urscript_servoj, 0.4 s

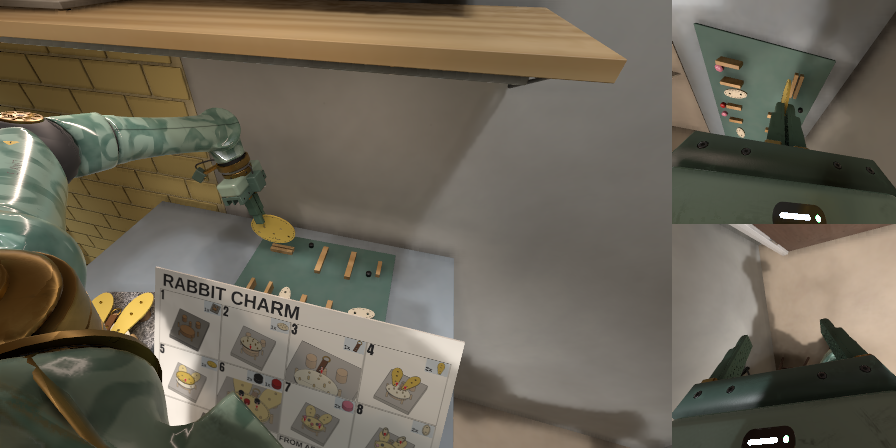R joints 32 -10 63 116 120 138 -58, 380 -468 84, 42 0 -91, -79 -50 -36, 96. L joints 87 79 -100 75 132 -82 -52, 428 546 136, 9 -24 -97, 91 42 -2, 2. Torso joints 379. Base. Head 40 41. Camera 117 53 604, 57 48 -66, 64 -77 0
servoj([0.5626, -0.1735, 1.0940, 2.0196, 2.1021, 2.4128, -1.0036]) # right
rq_move(32) # right
servoj([1.5241, 1.3844, -1.7479, 1.3006, 2.3080, -1.4237, -0.9047]) # left
rq_move(251) # left
set_torso([0.379])
set_base([0.000, 0.000, 0.0000])
set_head([0.6989, 0.7207])

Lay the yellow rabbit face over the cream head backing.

servoj([0.5621, -0.1741, 1.0936, 2.0210, 2.1017, 2.4136, -1.0040]) # right
servoj([1.5226, 1.3835, -1.7479, 1.2978, 2.3092, -1.4225, -0.9080]) # left
rq_move(254) # left
set_base([-0.016, 0.022, 0.0062])
set_head([0.6960, 0.7207])
